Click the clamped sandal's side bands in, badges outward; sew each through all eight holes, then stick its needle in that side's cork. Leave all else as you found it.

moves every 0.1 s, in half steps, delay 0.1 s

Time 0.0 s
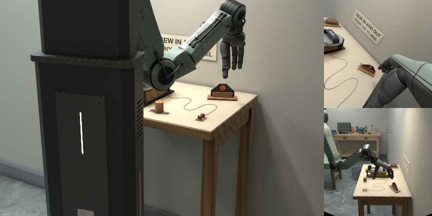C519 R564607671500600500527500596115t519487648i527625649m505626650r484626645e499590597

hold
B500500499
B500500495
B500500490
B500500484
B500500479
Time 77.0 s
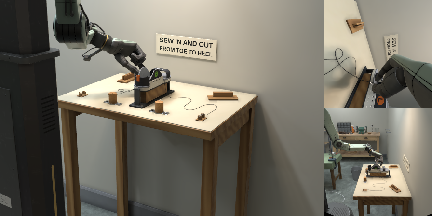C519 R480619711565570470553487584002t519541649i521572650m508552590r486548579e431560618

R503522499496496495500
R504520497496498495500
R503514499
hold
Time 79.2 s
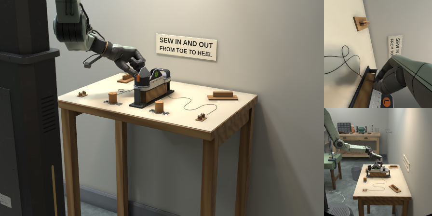C519 R481624711568567470551487585000t519548649i522566650m508552583r486548573e431559619

R501496498508500511500
R501496498508502511500
R502494501506502510500
R503496499505500507500
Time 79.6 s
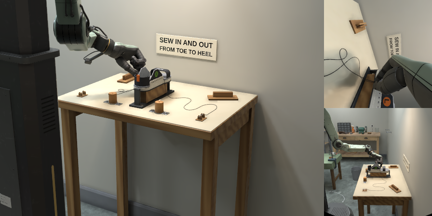C519 R481624711563573473552487584000t519548649i522566650m508552581r486550571e432560616

R506498497
R510498494
R511496492499502497500
R508498493497502494500
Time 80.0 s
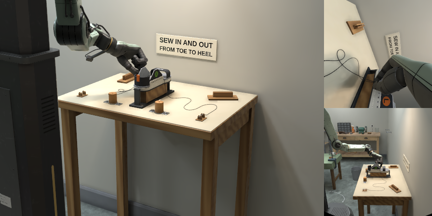C519 R482623711559577475553487584000t519548649i522566650m508553581r486550571e432561614

R505502498494500490500
R502502501495500493500
R500500500497500496500
hold
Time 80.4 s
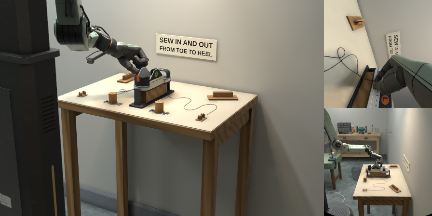C519 R484623710563573472553487584000t519548649i522566650m508553581r486550571e432561615

hold
Rm500500499r500501500
Rt501502499i500497499m500500501r500500502
Rt500497499i499502499m500500506r500499506
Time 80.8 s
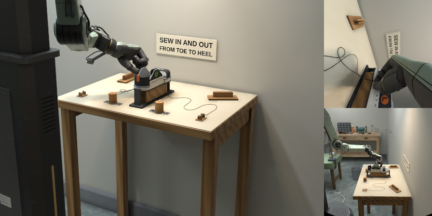C519 R484623710563572472553487584000t519548649i522566650m508553581r486550571e432561615

Rt500493500i499505500r500498508
Rt500493500i499506500m500501505r500499506
Rm500500503
Ri500502500
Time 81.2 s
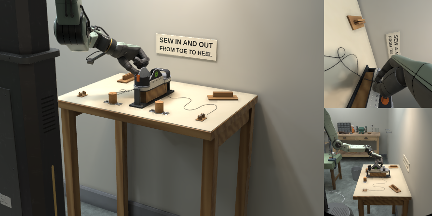C519 R484623710563572472553487584000t519543649i521570650m508553587r487548579e432561615

Rm500500502
Rm500500501
Rm500500501
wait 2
R497488501
R495474502500502500500
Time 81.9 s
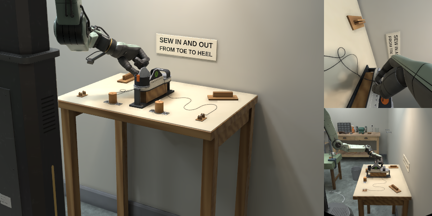C519 R484623710563572472553487584003t519540649i521572650m508553590r486548579e432561615

R495468502499502497500
R496470503499502497500
R497482501
hold
